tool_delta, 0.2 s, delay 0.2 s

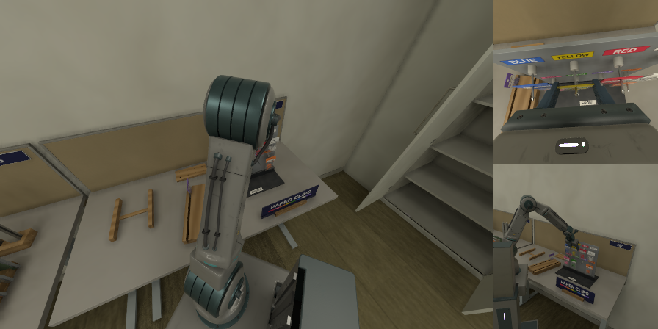R -4 495 646, -24 82 52, 92 1 40, 64. Base. Head -69 43. Camera 787, 0 68 73, 100 0 0

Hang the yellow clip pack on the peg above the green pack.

R507500506500500500498 B500500500 E501500
